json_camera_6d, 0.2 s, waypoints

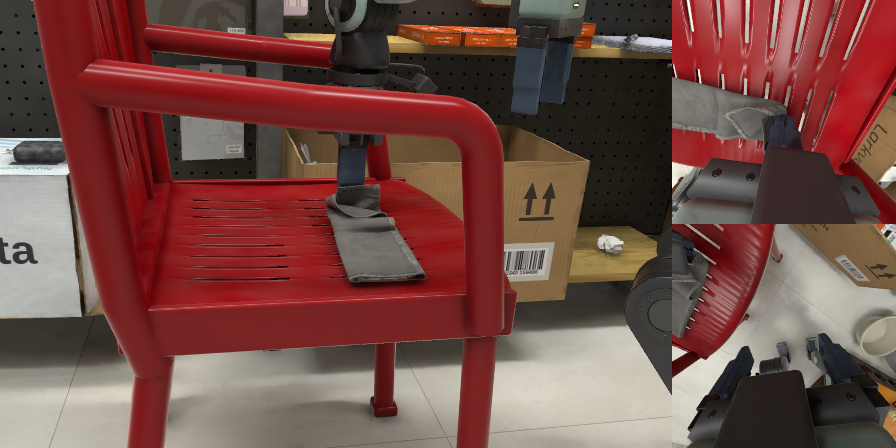R 247 -153 780, -4 94 35, 57 -26 78, 94. L 16 -37 797, -6 93 35, -17 -36 92, 2. Camera 660, 4 -94 -35
{"right": {"position": [0.247, -0.153, 0.780], "rotation": [-0.822, -0.229, 0.521, 0.568, -0.265, 0.780], "gripper": 0.094}, "left": {"position": [0.016, -0.037, 0.797], "rotation": [-0.983, 0.011, -0.183, -0.175, -0.357, 0.918], "gripper": 0.002}}

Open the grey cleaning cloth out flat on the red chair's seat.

{"right": {"position": [0.247, -0.153, 0.780], "rotation": [-0.822, -0.229, 0.521, 0.568, -0.264, 0.779], "gripper": 0.094}, "left": {"position": [0.017, -0.036, 0.797], "rotation": [-0.983, 0.011, -0.183, -0.174, -0.357, 0.918], "gripper": 0.004}}
